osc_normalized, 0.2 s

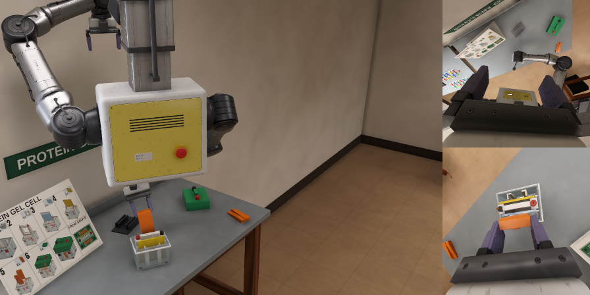R 219 14 196, -52 -13 -84, -5 99 -13, 49. L 460 81 781, 1 0 -100, 0 -100 0, 94. Base. Camera -1279 225 1069, 87 -31 -38, -33 -94 1

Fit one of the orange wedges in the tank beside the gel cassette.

[0.003, 0.013, -0.025, 0.000, 0.000, 0.000, 0.17, 0.000, 0.000, 0.000, 0.000, 0.000, 0.000, -1.00, 0.000, 0.000, 0.000]
